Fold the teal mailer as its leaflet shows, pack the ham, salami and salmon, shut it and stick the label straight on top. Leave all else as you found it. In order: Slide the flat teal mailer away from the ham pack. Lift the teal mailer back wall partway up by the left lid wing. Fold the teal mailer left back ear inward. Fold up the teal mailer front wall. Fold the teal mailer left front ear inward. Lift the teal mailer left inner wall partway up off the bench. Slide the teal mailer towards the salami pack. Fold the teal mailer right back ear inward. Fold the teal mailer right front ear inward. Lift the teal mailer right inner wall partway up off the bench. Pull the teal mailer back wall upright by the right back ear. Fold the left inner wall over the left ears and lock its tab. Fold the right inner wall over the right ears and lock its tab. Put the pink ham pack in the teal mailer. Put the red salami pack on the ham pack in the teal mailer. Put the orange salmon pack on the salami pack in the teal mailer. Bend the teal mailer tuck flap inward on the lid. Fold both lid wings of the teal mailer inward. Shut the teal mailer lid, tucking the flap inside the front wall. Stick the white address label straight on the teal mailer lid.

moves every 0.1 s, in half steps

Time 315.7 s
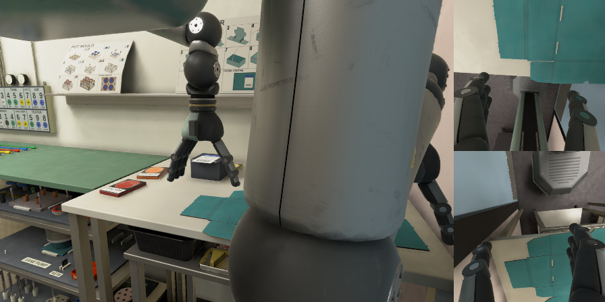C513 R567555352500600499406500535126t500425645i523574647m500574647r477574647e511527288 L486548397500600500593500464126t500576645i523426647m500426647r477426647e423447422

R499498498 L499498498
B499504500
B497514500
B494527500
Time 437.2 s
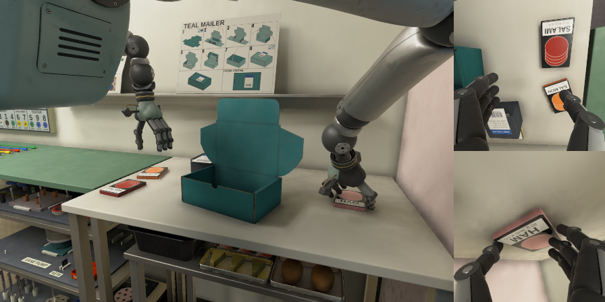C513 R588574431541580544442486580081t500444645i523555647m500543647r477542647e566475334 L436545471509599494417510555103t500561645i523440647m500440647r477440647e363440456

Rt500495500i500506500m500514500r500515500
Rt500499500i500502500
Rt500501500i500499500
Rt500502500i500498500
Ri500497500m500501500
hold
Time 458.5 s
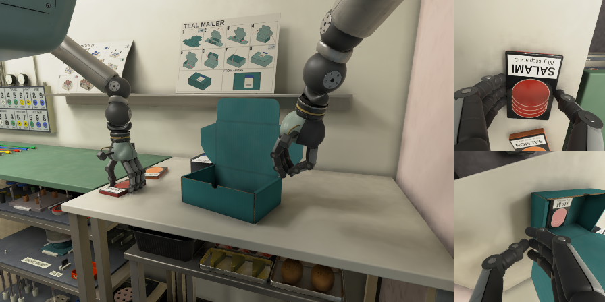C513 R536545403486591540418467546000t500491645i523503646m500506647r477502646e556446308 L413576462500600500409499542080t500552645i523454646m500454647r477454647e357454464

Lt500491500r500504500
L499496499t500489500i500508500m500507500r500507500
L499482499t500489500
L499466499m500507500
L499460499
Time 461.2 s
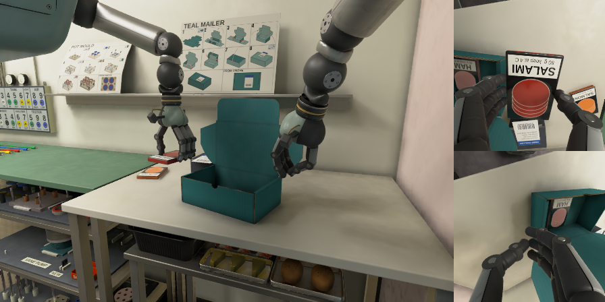C513 R536545403486591540418467546000t500491645i523503646m500506647r477502646e556446308 L458547452500600500415500553079t500551645i523455647m500455647r477455647e393441464

L601498476500508500500e602504469
L596498472500506500500
L593496469
L594498464
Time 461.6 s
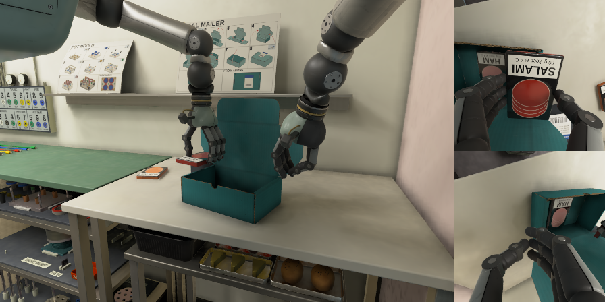C513 R536545403485591540418467546000t500491645i523503646m500506647r477502646e556446308 L483547445499600500418499557079t500551645i523455647m500455647r477455647e414443455

L591500458
L586506454
L574530458
L560558466
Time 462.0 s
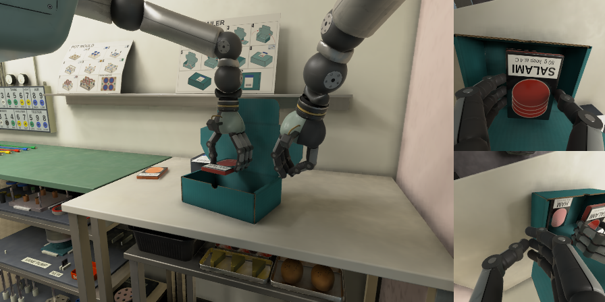C513 R536545403486591540418467546000t500491645i523503646m500506647r477502646e556446308 L499551436499600500418499557079t500551645i523455647m500455647r477455647e432448442

L534582483
L511590494e530558453
L497568500
L496536501
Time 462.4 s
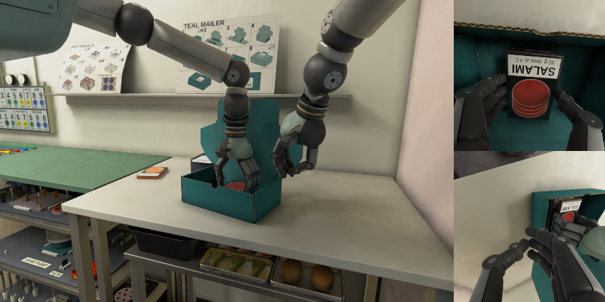C513 R536545403486591540418467546000t500491645i523503646m500506647r477502646e556446308 L505568434499600500418499557079t500551645i523455647m500455647r477455647e439459432

L494522503
L497518500t500492500i500505500m500504500r500504500
L497510500t500497500i500502500m500501500r500501500
Lt500501500i500499500m500499500r500499500
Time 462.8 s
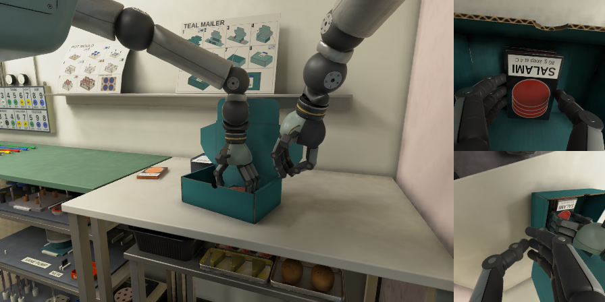C513 R536545403485591540418467546000t500491645i523503646m500506647r477502646e556446308 L505572434500600500418500557080t500552645i523455647m500455647r477455647e440462430

hold
Lt500501500i500499500m500499500r500499500
Lt500501500i500499500m500499500r500499500
Lt500503500i500497500m500497500r500497500
Lt500505500i500493500m500494500r500494500
Lt500502500i500494500
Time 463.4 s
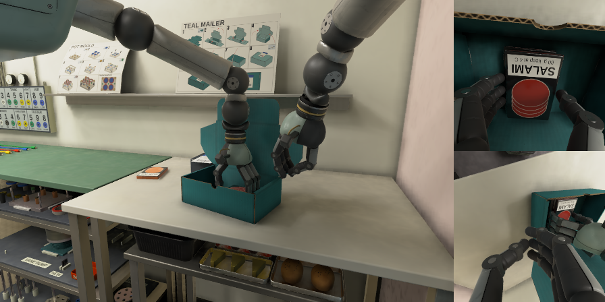C513 R536545403485591540418467546000t500491645i523503646m500506647r477502646e556446308 L505572434500600500418500557089t500556645i523449647m500450647r477450647e440462431

hold
Lt500499500
Lt500499500
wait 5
L494496500
hold
hold
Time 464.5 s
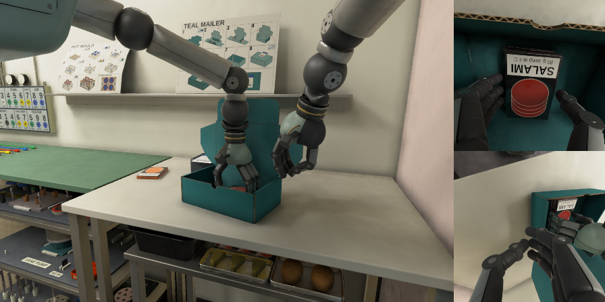C513 R536545403485591540418467546000t500491645i523503646m500506647r477502646e556446308 L504572434500600500418500557090t500555645i523447647m500448647r477448647e439462431

hold
L497484497t500503500i500496500m500496500r500496500
L497466497t500498500i500502500m500501500r500501500
L496446499t500494500i500506500m500505500r500505500
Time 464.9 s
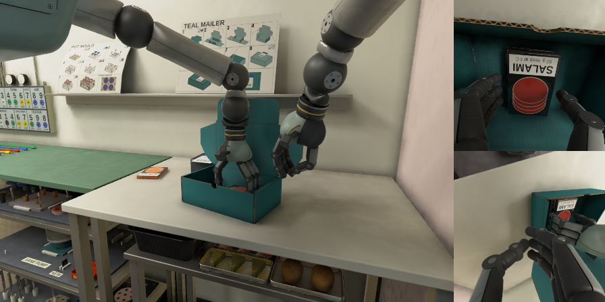C513 R536545403485591540418467546000t500491645i523503646m500506647r477502646e556446308 L505569434500600500418500557092t500556645i523446647m500446647r477446647e439460432

L493432501t500490500i500510500m500510500r500510500
L487428504t500489500i500511500m500511500r500511500
L480432508i500511500m500511500r500511500
L466444517t500494500i500511500m500511500r500511500
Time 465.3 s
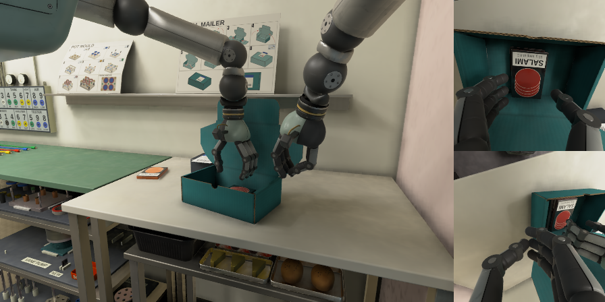C513 R536545403485591540418466546000t500491645i523503646m500506647r477502646e556446308 L503554435500600500418500557070t500545645i523458647m500458647r477458647e435450439

L452460525t500495500i500505500m500505500r500505500e463466539
L442476532t500494500i500505500m500505500r500505500
L438488534t500496500
L435496534t500495500i500502500
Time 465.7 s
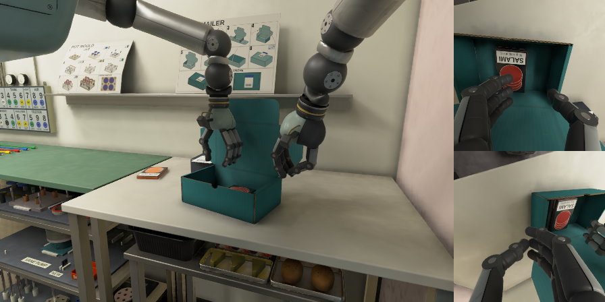C513 R536545403485591540418467546000t500491645i523503646m500506647r477502646e556446308 L491549442500600500418500557057t500540645i523465647m500465647r477465647e424444449

L436498535t500498500
L436498535t500495499i500503499m500503499r500503499
L438496534500498500500t500498500i500501500m500500499r500500499
L435496531500486500500
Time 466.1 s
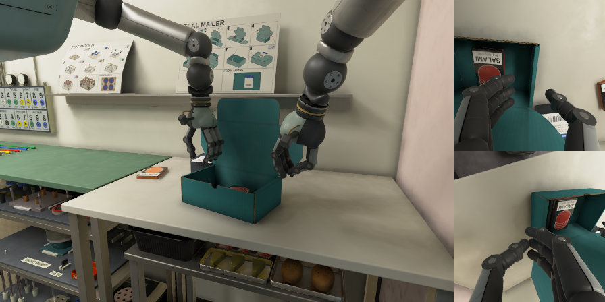C513 R536545403485591540418467546000t500491645i523503646m500506647r477502646e556446308 L478548450500600500417500556051t500536645i523467646m500467646r477467646e411443457

Re501500507 L433498527500470497500i500499500m500499500r500499500e439498527
L431500524500460497500
L431498521501452499500
L431498521501448499500
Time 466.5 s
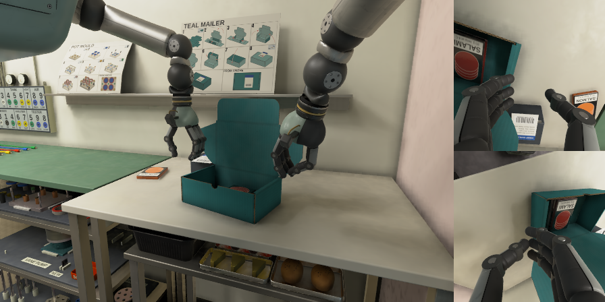C513 R536545403485591540418467546000t500491645i523503646m500506647r477502646e556446308 L464548456501600501405501531052t500536645i523466646m500466646r477466646e396444463

Rm500497499 L435498522500450497500
L438500522500450497500
L440500522501450499500
L440500522501450499500e446502505
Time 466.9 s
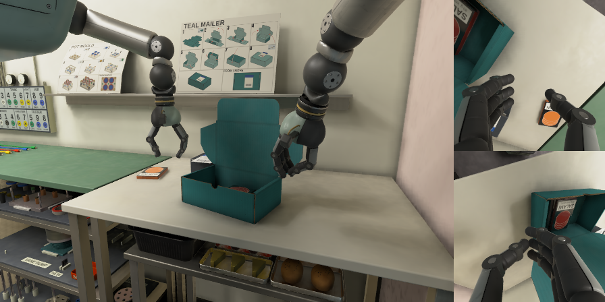C513 R536545403486591540418467546000t500491645i523503646m500506647r477502646e556446308 L450548461502600502400502493052t500536645i523466646m500466646r477466646e381446466

L443498525500448497500e448500504
L446498528500448497500
L448500527501450499500
L449500528501450499500
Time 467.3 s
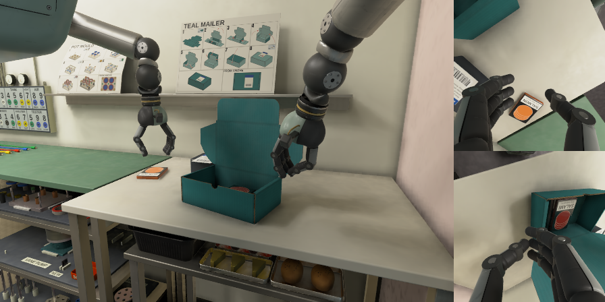C513 R536545403485591540418467546000t500491645i523503646m500506647r477502646e556446308 L440548466503600504409504459052t500536645i523466646m500466646r477466646e369446466

L452500528500450497500
L453500529500450497500
L455502531501450499500
L459504535503450497500e473502496
